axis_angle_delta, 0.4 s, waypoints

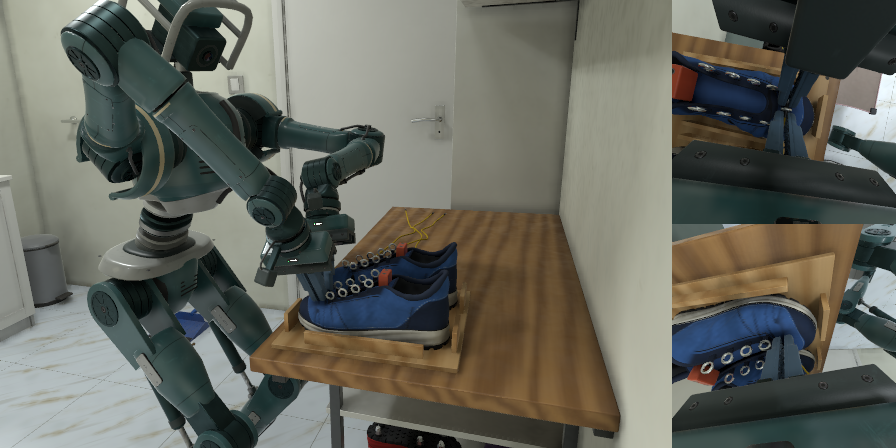R 425 -186 83, 10 47 -88, -98 -10 -17, 4. L 421 -151 84, 20 -44 -87, -98 -10 -17, 4. Base. Camera 795 -931 435, -39 88 -27, 92 40 -3

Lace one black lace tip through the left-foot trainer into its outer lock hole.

right position: 0.1 -0.6 0.0; gripper: 0.0
left position: -0.2 0.0 0.0; rotation: -0.19 0.90 0.38 0.1; gripper: 1.9
base: 0.0 0.0 0.0
